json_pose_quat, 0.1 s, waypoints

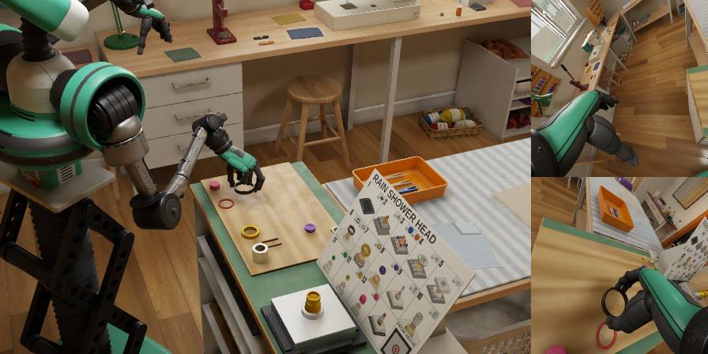R 423 -268 66, 0 0 -100, 41 -91 0, 55, tips 15 11 125, 24 80 126, 6 81 125, -10 41 61, -21 40 55. L 453 88 404, 0 0 -100, -100 0 0, 96, tips 15 12 123, 21 -106 124, 4 -106 125, -13 -107 122, -28 -104 102. Base. Camera -844 -1313 1189, 66 50 -56, 61 -80 0
{"right": {"position": [0.423, -0.268, 0.066], "rotation": [0.001, -0.978, -0.210, 0.002], "gripper": 0.055, "thumb": [0.015, 0.011, 0.125], "index": [0.024, 0.080, 0.126], "middle": [0.006, 0.081, 0.125], "ring": [-0.010, 0.041, 0.061], "little": [-0.021, 0.040, 0.055]}, "left": {"position": [0.453, 0.088, 0.404], "rotation": [0.000, 0.707, -0.707, -0.001], "gripper": 0.096, "thumb": [0.015, 0.012, 0.123], "index": [0.021, -0.106, 0.124], "middle": [0.004, -0.106, 0.125], "ring": [-0.013, -0.107, 0.122], "little": [-0.028, -0.104, 0.102]}, "base": [0.000, 0.000, 0.000]}

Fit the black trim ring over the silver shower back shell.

{"right": {"position": [0.381, -0.333, 0.090], "rotation": [0.000, -0.979, -0.205, 0.005], "gripper": 0.041, "thumb": [0.015, 0.016, 0.124], "index": [0.023, 0.078, 0.126], "middle": [0.006, 0.078, 0.125]}, "left": {"rotation": [0.000, 0.707, -0.707, 0.000]}}
